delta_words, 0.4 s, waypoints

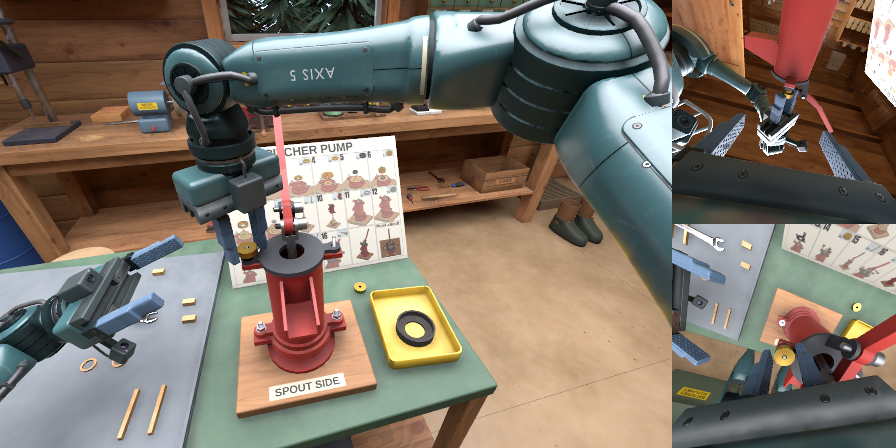R -121 259 325, 1 100 0, 69 -1 72, 33. L -231 282 302, 90 -41 18, -19 0 98, 104. Base. Head -11 34. Camera 508, 0 57 82, 100 0 0

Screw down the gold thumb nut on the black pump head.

R right 0 ccw 52 L right 0 tipnear 1 open 1 B500500500 E500500
